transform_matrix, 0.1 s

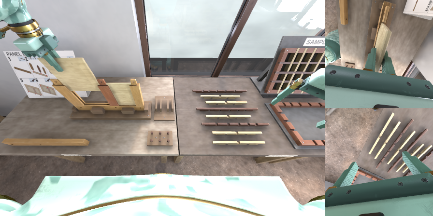R 307 -420 328, 0 0 -100, 71 71 0, 110. L 521 423 339, 1 0 -100, 100 0 1, 15. Base. Head 0 55. Camera 122 0 611, 57 0 -82, 0 -100 0
right matrix: -0.707 0.708 0.004 0.307 0.708 0.707 -0.004 -0.420 -0.006 0.000 -1.000 0.328; gripper: 0.110
left matrix: 0.003 1.000 0.006 0.521 1.000 -0.003 0.001 0.423 0.001 0.006 -1.000 0.339; gripper: 0.015
base: 0.000 0.000 0.000
head: 0.001 0.961

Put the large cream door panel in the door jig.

right matrix: -0.707 0.708 0.005 0.307 0.708 0.707 -0.004 -0.420 -0.006 0.000 -1.000 0.328
left matrix: 0.004 1.000 0.006 0.521 1.000 -0.004 -0.002 0.423 -0.002 0.006 -1.000 0.306; gripper: 0.000
